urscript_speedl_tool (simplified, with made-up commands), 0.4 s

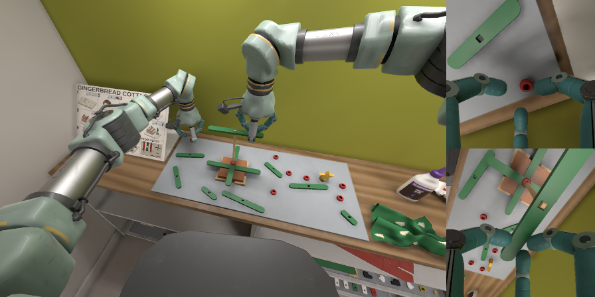R 89 360 404, 3 100 7, 23 -8 97, 18, tips 0 -20 132, 12 10 130, -11 10 130. L -133 526 569, 0 100 0, -99 0 17, 37, tips 0 27 133, 23 -13 132, -23 -13 132. Base. Camera 567, 0 72 69, 100 0 0

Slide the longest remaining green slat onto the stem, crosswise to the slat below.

right: speedl(in_tool([0.001, -0.008, 0.069, 0.00, 0.00, 0.00]), a=5)
right: rq_move(249)
right: set_thumb([0.000, 0.000, 0.000])
right: set_index([0.000, 0.000, 0.000])
right: set_middle([0.000, 0.000, 0.000])
left: speedl(in_tool([0.003, 0.000, 0.050, 0.00, 0.00, 0.00]), a=5)
left: rq_move(187)
left: set_thumb([0.000, 0.000, 0.000])
left: set_index([0.000, 0.000, 0.000])
left: set_middle([0.000, 0.000, 0.000])
set_base([0.000, 0.000, 0.000])
